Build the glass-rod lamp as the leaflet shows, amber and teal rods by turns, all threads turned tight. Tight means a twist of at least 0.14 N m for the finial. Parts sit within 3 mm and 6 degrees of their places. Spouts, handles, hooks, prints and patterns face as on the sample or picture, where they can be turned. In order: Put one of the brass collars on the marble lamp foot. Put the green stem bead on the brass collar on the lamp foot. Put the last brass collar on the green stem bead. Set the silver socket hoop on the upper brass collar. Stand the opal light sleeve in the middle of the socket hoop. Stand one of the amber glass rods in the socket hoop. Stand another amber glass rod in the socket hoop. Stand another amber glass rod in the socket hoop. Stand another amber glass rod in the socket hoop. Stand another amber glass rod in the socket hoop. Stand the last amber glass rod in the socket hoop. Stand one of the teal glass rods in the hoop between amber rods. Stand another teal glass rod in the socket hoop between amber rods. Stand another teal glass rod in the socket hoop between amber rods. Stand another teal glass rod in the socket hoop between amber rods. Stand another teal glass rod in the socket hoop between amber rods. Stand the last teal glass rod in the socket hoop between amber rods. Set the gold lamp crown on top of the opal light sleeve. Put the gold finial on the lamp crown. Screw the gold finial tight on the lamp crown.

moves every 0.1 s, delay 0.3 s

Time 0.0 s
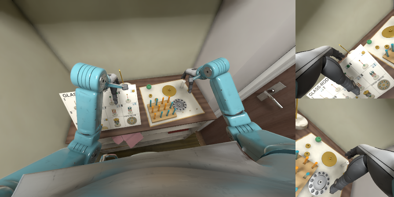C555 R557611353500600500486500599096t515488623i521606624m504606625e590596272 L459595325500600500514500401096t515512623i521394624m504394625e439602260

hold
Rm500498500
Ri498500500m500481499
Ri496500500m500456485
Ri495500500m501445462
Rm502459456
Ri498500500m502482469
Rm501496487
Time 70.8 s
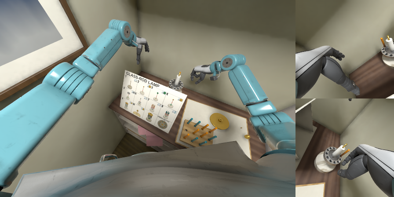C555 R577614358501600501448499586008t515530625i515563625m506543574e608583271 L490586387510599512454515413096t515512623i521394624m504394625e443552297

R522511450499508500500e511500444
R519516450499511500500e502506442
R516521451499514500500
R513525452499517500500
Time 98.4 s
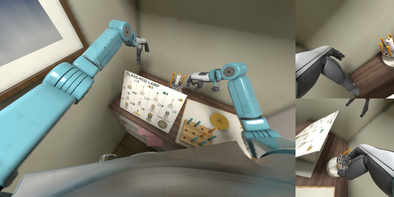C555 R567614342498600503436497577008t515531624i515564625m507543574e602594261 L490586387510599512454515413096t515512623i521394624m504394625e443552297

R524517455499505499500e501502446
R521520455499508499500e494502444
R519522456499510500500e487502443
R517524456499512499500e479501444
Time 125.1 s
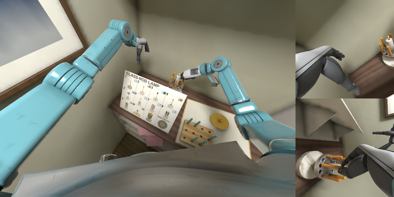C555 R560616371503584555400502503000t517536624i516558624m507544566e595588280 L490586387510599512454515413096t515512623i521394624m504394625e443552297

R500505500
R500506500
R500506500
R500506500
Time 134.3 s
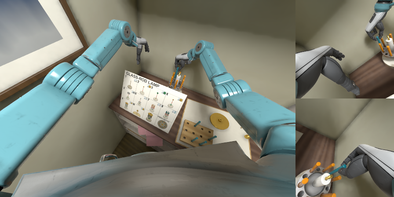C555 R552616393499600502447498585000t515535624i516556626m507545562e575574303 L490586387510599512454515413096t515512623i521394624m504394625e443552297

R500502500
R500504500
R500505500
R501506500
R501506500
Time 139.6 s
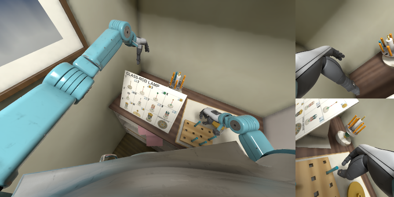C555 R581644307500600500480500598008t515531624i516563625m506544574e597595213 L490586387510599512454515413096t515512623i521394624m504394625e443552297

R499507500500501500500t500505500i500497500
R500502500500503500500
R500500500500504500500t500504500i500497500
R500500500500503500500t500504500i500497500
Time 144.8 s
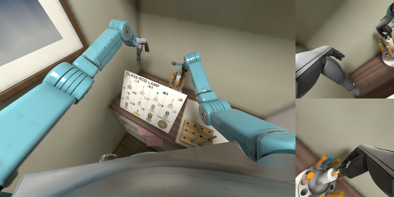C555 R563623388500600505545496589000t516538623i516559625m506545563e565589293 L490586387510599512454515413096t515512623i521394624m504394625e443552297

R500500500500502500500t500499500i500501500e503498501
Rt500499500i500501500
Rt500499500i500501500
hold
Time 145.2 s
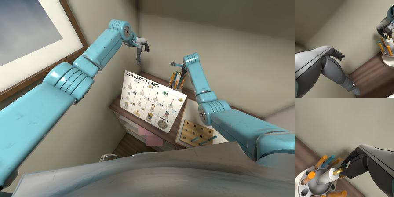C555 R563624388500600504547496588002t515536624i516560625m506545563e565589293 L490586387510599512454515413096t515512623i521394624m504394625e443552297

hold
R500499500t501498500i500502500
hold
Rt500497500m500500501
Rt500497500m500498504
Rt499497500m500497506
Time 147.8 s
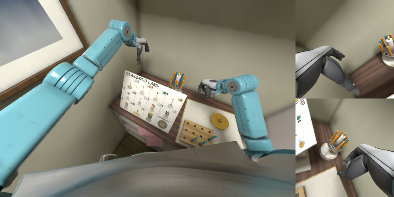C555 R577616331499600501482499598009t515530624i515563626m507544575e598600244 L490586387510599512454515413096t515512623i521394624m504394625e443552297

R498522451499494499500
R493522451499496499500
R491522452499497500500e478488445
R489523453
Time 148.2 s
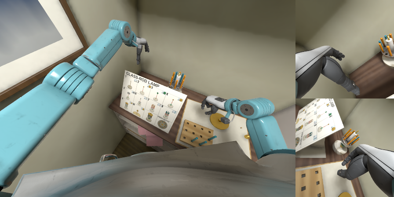C555 R578625309500600501469499595009t515530624i515563626m507544575e598596219 L490586387510599512454515413096t515512623i521394624m504394625e443552297

R488523457500499500500
R490521468500499500500
R493517481
R497510492
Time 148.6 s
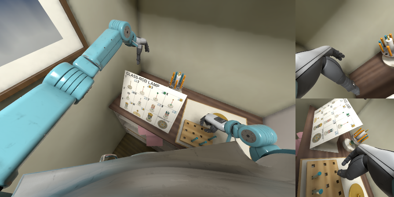C555 R574634289500600501466500594009t515530624i515563626m507544575e587590195 L490586387510599512454515413096t515512623i521394624m504394625e443552297

R499504498
hold
hold
R497506500
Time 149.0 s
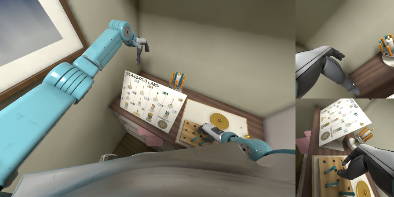C555 R572639284500600500466500594009t515530624i515563626m507544575e584587190 L490586387510599512454515413096t515512623i521394624m504394625e443552297

R495512499
R493518498e498501500
R493521497e504499501
R496519498e503499501
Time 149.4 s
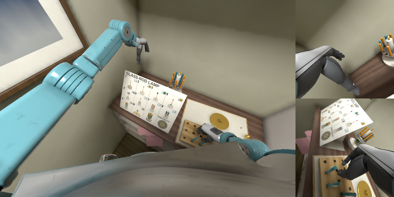C555 R571642283500600500465500594009t515530624i515563626m507544575e583587190 L490586387510599512454515413096t515512623i521394624m504394625e443552297

R498514499t500504500i501496500
R499507500500499500500t500506500i501494500
R500502500500497500500i501494500
R500500500500496500500t499505500i500494500
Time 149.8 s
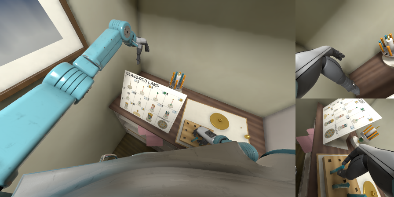C555 R569650283500600500466500594008t515531625i515563626m507544575e583587191 L490586387510599512454515413096t515512623i521394624m504394625e443552297

R500500500500497500500t500503499i500496499
Rt501509497i502490496m500500497
Rt502515494i503485493
Rt502516494i503485494m500500497
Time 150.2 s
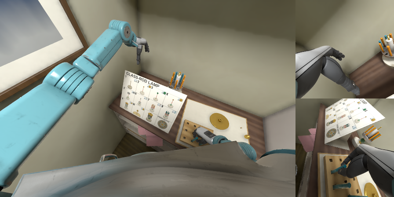C555 R568650283500600500461500592002t515534625i516558626m507544575e586587192 L490586387510599512454515413096t515512623i521394624m504394625e443552297

Rt502516494i502485494m500500497
R500499500t501514496i501487496m500500497
R500491500t501508498i500491498m500500497
R500483500t501507499i501493498m500500497
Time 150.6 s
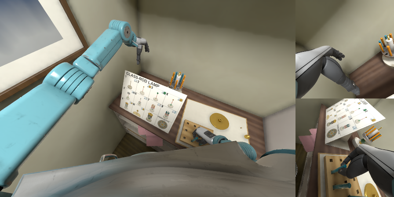C555 R569650283500600500461500592000t515536624i517557625m507544571e586587192 L490586387510599512454515413096t515512623i521394624m504394625e443552297

R500478500t501507498m500500497
R501476502m500500497
R502477512m500500497
R503479523
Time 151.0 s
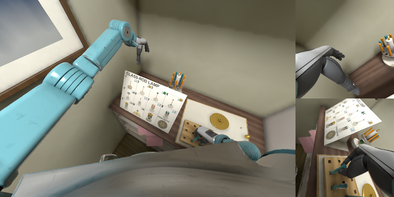C555 R568644283500600500461500592001t515535625i516557626m507544567e587585191 L490586387510599512454515413096t515512623i521394624m504394625e443552297

R503480536500499500500
R503480545
R503480549500499500500
R501480550500499500500e515517561
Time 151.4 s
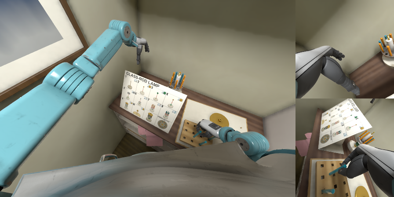C555 R570634292500600500461500592001t515535624i516557626m507544564e593590200 L490586387510599512454515413096t515512623i521394624m504394625e443552297

R499480550500498500500e511513562
R498479550
R496478549501498500500
R494478548501497501500
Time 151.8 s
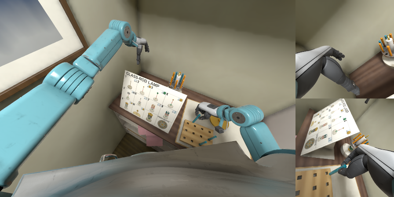C555 R570626313500600500459500591001t515535624i516557626m507544564e600597226 L490586387509599512454515413096t515512623i521394624m504394625e443552297

R491477548501497501500
R489475547501497500500t502509497i501492497
R486474545501496500500t502510497i501490497m500501499
R484473544501496500500t502512496i502489496e485488553
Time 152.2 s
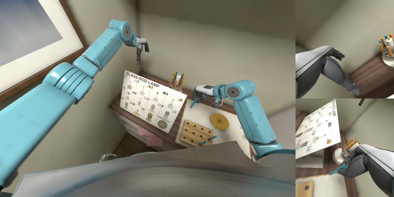C555 R567616335500600500455500590001t515535624i516557626m507544564e601596252 L490586387509599512454515413096t515512623i521394624m504394625e443552297

R482472543501495501500i502488496e481486551
R480472542501495501500t502514496i502486495e480483548
R478472541501495500500t502515495i502485494e478479545
R477472541501495500500t503516495i503484494m500500499
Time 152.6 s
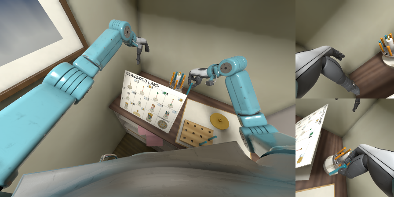C555 R561605354499600500450500586001t515535624i516557626m507545563e596591275 L490586387509599512454515413096t515512623i521394624m504394625e443552297

R476472540501494501500
R476475539501494501500
R478480535502494500500
R481487530502495500500
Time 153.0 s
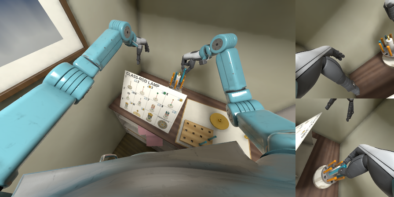C555 R551593371499600500443499582000t516536624i516557626m507545563e586580294 L490586387509599512454515413096t515512623i521394624m504394625e443552297

R487500522501496500500
R493514515501497501500
R498531508501498501500t502513496i502487495
R501544503t501508497i501491497
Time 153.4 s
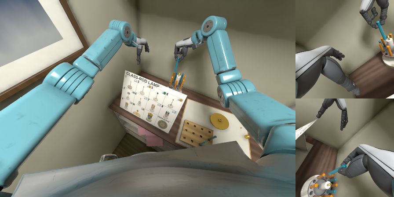C555 R543588384499600501437499577000t516536624i517557626m507545563e576570305 L490586387510599512454515413096t515512623i521394624m504394625e443552297

R502548501t501507498i500493498
R501546500m500500501
R501537499
R500525499i501492497
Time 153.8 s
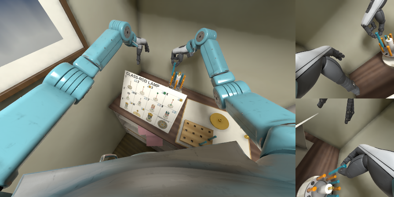C555 R542605387498600501435498576001t516535624i516557626m507545562e575575302 L490586387510599512454515413096t515512623i521394624m504394625e443552297

R500511500
hold
R500500500
hold
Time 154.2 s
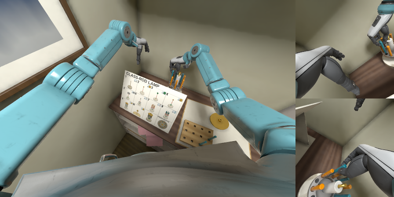C555 R543616387498600502435497576001t516535624i516557626m507545563e574579300 L490586387510599512454515413096t515512623i521394624m504394625e443552297

hold
R501502500
R501504500
R500506500
R500506500
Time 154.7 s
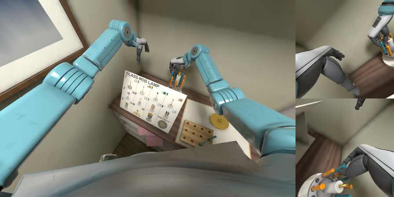C555 R543617387498600502435497576002t516535624i516557626m507545563e574579300 L490586387510599512454515413096t515512623i521394624m504394625e443552297

R500506500499500499500
R500505500
R500505500500500500500
R500506500
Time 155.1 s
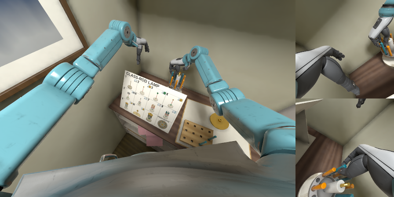C555 R543619387498600501435498576002t516535624i516557626m507545563e573579300 L490586387510599512454515413096t515512623i521394624m504394625e443552297

R500506500
R499506500
R499506500
R500505500
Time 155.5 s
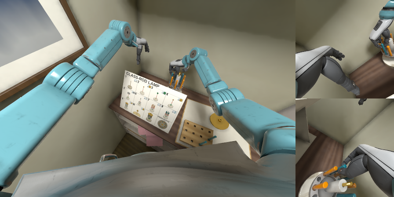C555 R543622387498600501435498576002t516535624i516557626m507545563e573580300 L490586387510599512454515413096t515512623i521394624m504394625e443552297

R500504500
hold
hold
hold
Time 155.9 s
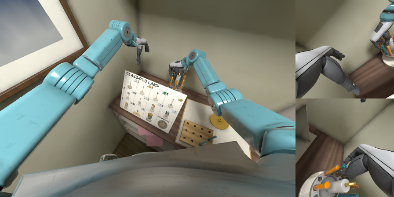C555 R543624387498600501435498576002t516535624i516557626m507545563e572580299 L490586387510599512454515413096t515512623i521394624m504394625e443552297

R501500500500501500500t500504499i501496499
R501500500500503500500t500501500i500499500
Rt500499500i500501500
Rt500498500i500501500
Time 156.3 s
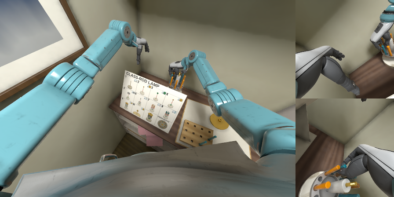C555 R543624387498600501436498576002t516535625i516557626m507545563e572580299 L490586387510599512454515413096t515512623i521394624m504394625e443552297

Rt500498500i500502500
Rt500497500i499503500
hold
Rt500499500m500499505
R499499500m500500504
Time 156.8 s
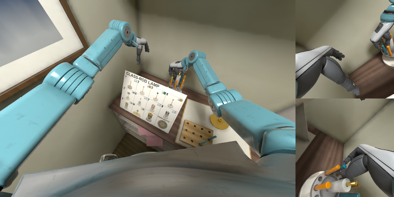C555 R543624387498600501437498578005t515532625i516560626m507545563e573581299 L490586387510599512454515413096t515512623i521394624m504394625e443552297

R499491500m499499506
R500483499m499501504
R505479493m500500502
R510480485t500499500i500501500m500500502
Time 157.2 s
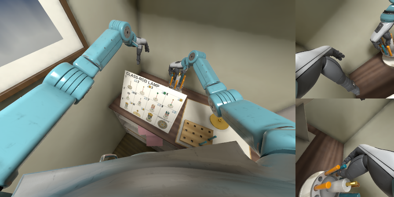C555 R543624387498600501437498578008t515531625i515562626m507545567e573580299 L490586387510599512454515413096t515512623i521394624m504394625e443552297

R518483473m500500502
R525485463
R529487457m500500502
R530490455
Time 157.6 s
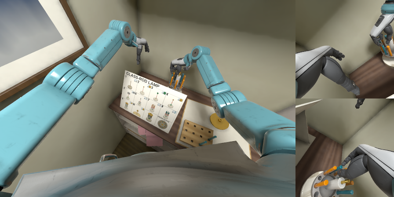C555 R546615382499600502437498578008t515530625i515562626m506545571e580583295 L490586387510599512454515413096t515512623i521394624m504394625e443552297

R530493455m500499501
R530495455m500499501
R530497454e528506459
R530498454
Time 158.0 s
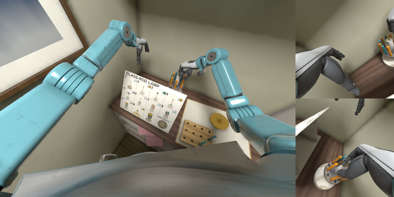C555 R558610364499600502437498578009t515530625i515563626m506544573e595588280 L490586387510599512454515413096t515512623i521394624m504394625e443552297

R530500454
R530503455
R530507455e513501450
R529510455499501500500e505504449
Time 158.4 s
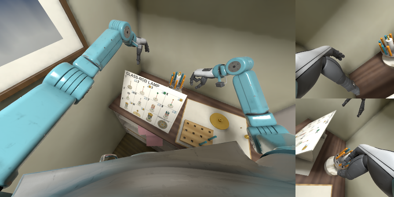C555 R571608344499600502437498578008t515530625i515563626m506544574e607590261 L490586387510599512454515413096t515512623i521394624m504394625e443552297

R528514455499502500500
R527518456499504500500
R525523456499506500500
R522526457499508499500
